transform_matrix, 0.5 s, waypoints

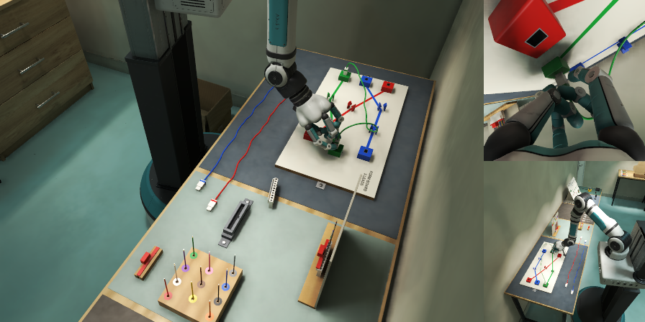R 549 -267 842, 72 -15 -68, 67 -10 73, 21, tips 0 29 98, 21 -6 146, 6 -12 115, -5 -12 115, -22 -7 147. Base. Camera 511 -1080 1582, -19 65 -73, 96 28 -1
matrix: 0.176 0.674 0.717 0.549 0.984 -0.102 -0.145 -0.267 -0.025 0.731 -0.681 0.842; gripper: 0.021; thumb: 0.000 0.029 0.098; index: 0.021 -0.006 0.146; middle: 0.006 -0.012 0.115; ring: -0.005 -0.012 0.115; little: -0.022 -0.007 0.147
base: 0.000 0.000 0.000

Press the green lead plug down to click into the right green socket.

matrix: 0.171 0.672 0.720 0.552 0.985 -0.100 -0.141 -0.270 -0.023 0.734 -0.679 0.858; gripper: 0.025; thumb: 0.000 0.028 0.100; index: 0.022 -0.006 0.146; middle: -0.010 -0.015 0.100; ring: 0.010 -0.014 0.098
